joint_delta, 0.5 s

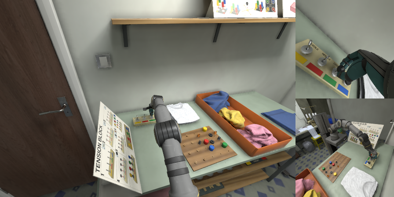R joints 1 56 -16 54 22 35 -13, 699 -82 874, 0 0 -100, 99 -12 0, 18, tips 13 23 104, 20 54 105, 5 54 105. Torso joints 490. Base. Camera 26 135 1482, 80 -22 -56, -27 -96 0

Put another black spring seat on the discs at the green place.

R501505503504501491497485t501509498i500496499m500496498
